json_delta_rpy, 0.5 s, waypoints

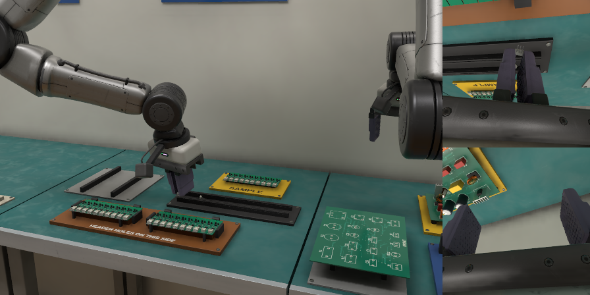R 215 -239 953, 13 -4 -99, 26 97 0, 94. L 43 170 858, 22 -8 -97, 33 95 0, 7. Base. Camera -724 -172 1186, 91 31 -28, 32 -95 0

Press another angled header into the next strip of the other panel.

{"right": {"position": {"x": 0.2, "y": 0.3, "z": 0.3}, "rotation": {"roll": 0.1, "pitch": -0.1, "yaw": 0.1}}, "left": {"position": {"x": -87.6, "y": -78.2, "z": -8.6}, "rotation": {"roll": 4.5, "pitch": 12.1, "yaw": 18.0}, "grip": 0.05}, "base": {"forward": -0.1, "left": 0.0, "turn_left": 0.0}}
